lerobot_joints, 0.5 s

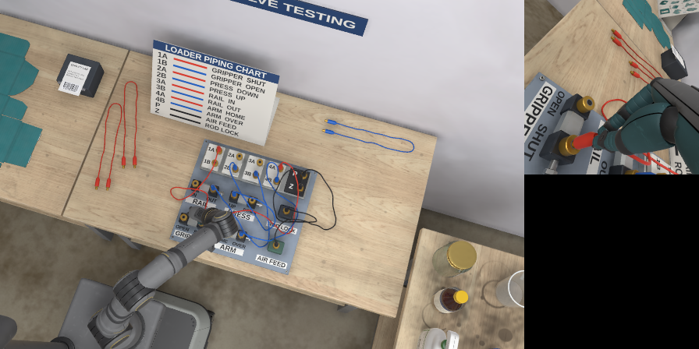R joints 36 24 4 89 35 79 -120, 454 -137 99, 8 -2 -100, 25 97 0, 0, tips 13 33 106, 14 45 106, 5 37 56. Torso joints 494. Base. Camera 109 -419 1957, 28 7 -96, 30 -95 2
{"j1.pos": 36.2, "j2.pos": 23.6, "j3.pos": 3.9, "j4.pos": 88.6, "j5.pos": 35.4, "j6.pos": 78.9, "j7.pos": -120.3, "grip.pos": 0, "thumb_x.pos": 12.8, "thumb_y.pos": 33.2, "thumb_z.pos": 105.8, "index_x.pos": 13.6, "index_y.pos": 45.0, "index_z.pos": 105.9, "middle_x.pos": 5.4, "middle_y.pos": 37.1, "middle_z.pos": 55.7, "t1.pos": 493.9, "forward.pos": 0.0, "left.pos": 0.0, "turn_left.pos": 0.0}

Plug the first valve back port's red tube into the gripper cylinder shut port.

{"j1.pos": 36.3, "j2.pos": 25.2, "j3.pos": 4.0, "j4.pos": 89.8, "j5.pos": 35.5, "j6.pos": 76.8, "j7.pos": -121.8, "grip.pos": 0, "thumb_x.pos": 13.5, "thumb_y.pos": 43.9, "thumb_z.pos": 102.6, "index_x.pos": 15.4, "index_y.pos": 33.3, "index_z.pos": 102.3, "middle_x.pos": 5.4, "middle_y.pos": 37.1, "middle_z.pos": 55.5, "t1.pos": 493.5, "forward.pos": -0.1, "left.pos": 0.0, "turn_left.pos": 0.0}
